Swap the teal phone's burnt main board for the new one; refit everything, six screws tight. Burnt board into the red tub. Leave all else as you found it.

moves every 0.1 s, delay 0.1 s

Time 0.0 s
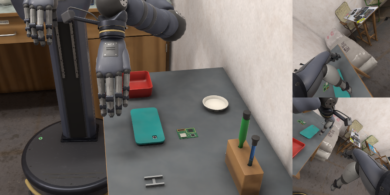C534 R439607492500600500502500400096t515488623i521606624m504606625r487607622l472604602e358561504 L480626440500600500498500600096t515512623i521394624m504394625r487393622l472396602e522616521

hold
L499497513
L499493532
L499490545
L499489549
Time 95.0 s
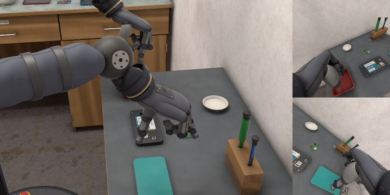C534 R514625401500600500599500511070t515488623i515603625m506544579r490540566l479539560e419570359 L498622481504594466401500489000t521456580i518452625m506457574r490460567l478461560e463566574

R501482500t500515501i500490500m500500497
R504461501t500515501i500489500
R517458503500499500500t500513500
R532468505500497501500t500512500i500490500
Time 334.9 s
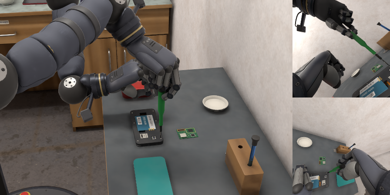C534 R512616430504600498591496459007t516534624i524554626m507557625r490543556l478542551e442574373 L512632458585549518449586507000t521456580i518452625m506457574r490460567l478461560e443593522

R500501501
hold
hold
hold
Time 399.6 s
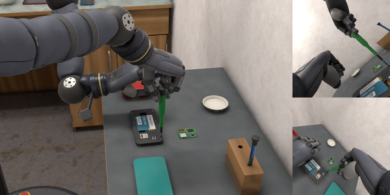C534 R512617428502600503592497540002t516535624i516558625m506545563r490543556l478542550e441551353 L512632458585549518449586507000t521456580i518452625m506457574r490460567l478461560e443593521

R500506500499488500500
R500506499500486501500
R501506499500487501500
R501506499499492501500t505526489i504475488
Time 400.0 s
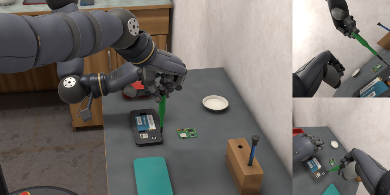C534 R512617428502600503584497554002t512535624i517558625m506545563r490543556l478542550e442549353 L512632458585549518449586507000t521456580i518452625m506457574r490460567l478461560e443593521

hold
R499505499500499501500t509527489
hold
hold
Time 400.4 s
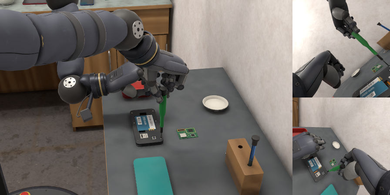C534 R512617428502600503581497559002t512534624i517558625m506545563r490543556l478542550e443547352 L512632458585549518449586507000t521456580i518452625m506457574r490460567l478461560e443593521

R500505500500495501500
R500506500500489501500e507491500
R500506500499486500500e509489501
R500505499499486500500
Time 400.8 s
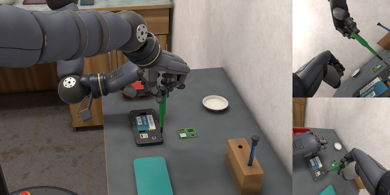C534 R512617428501600504575497567002t514534624i517558625m506545563r490543556l478542550e445545352 L512632458585549518449586507000t521456580i518452625m506457574r490460567l478461560e443593521

hold
R500506499500497501500
hold
hold
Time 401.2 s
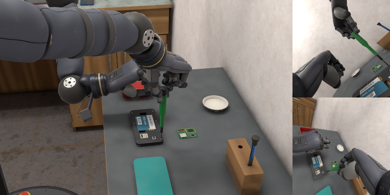C534 R513617428501600504567497574002t515534624i517558625m506545563r490543556l478542550e447542353 L512632458585549518449586507000t521456580i518452625m506457574r490460567l478461560e443593521

R499504500
R499502499t507527488i504476489
R500500499
R500498500500502500500
R498497503499511500500
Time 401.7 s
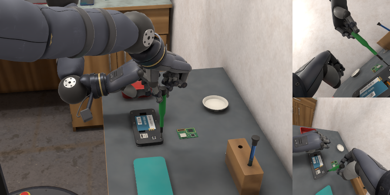C534 R512617428500600503567497574002t517534624i516558625m506545563r490543556l478542550e447542352 L512632458585549518449586507000t521456580i518452625m506457574r490460567l478461560e443593521

R497497506498523500500t501527489
R498498506498536500500e486536508
R500499502499547499500e483549516
R500500498500554499500
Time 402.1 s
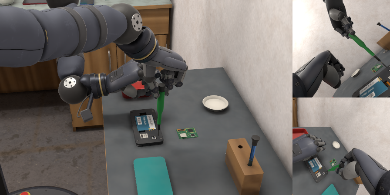C534 R512616430501600501587499550002t520535624i516559625m506545563r490543556l478542550e444550354 L512632458585549518449586507000t521456580i518452625m506457574r490460567l478461560e443593521

R500499499500556499500t499526489i505474488
R500499501500548499500
R500499501499536500500
R500500500499520501500
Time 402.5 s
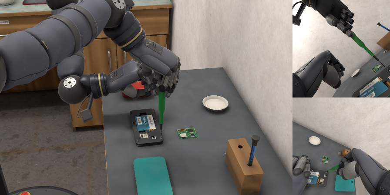C534 R512616429503600501595498470002t519535624i516559625m506545563r490543556l478542550e444569368 L512632458585549518449586507000t521456580i518452625m506457574r490460567l478461560e443593521

R499501500499508500500
hold
Rt498526489
hold
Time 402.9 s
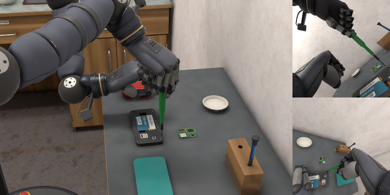C534 R511616429502600500591498458002t519535624i516559625m506545563r490543556l478542550e444571370 L512632458585549518449586507000t521456580i518452625m506457574r490460567l478461560e443593521

hold
hold
R500500501499499500500
Re504498500
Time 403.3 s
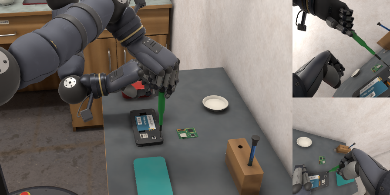C534 R511616429502600499591498459002t515535624i516559625m506545563r490543556l478542550e444571371 L512632458585549518449586507000t521456580i518452625m506457574r490460567l478461560e443593521

R500500500499500500500
R500501500
hold
hold
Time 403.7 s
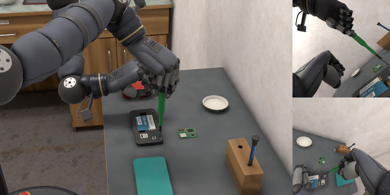C534 R512616429502600498591497459002t514535624i516559625m506545563r490543556l478542550e445570371 L512632458585549518449586507000t521456580i518452625m506457574r490460567l478461560e443593522

hold
R501500500t504526489
R502501501
R502502501
hold
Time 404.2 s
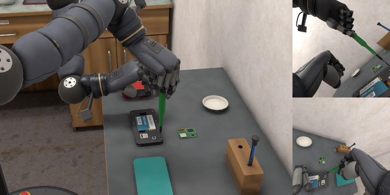C534 R512617429502600498591497459002t514535624i516559625m506545563r490543556l478542550e446570371 L512632458585549518449586507000t521456580i518452625m506457574r490460567l478461560e443593522

R500501500
hold
hold
R500499500
R500498500
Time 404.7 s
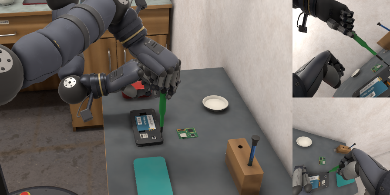C534 R512617429502600498591497459002t515535624i516559625m506545563r490543556l478542550e446570371 L512632458585549518449586507000t521456580i518452625m506457574r490460567l478461560e443593522

hold
R500500500
R500501500
R500502501
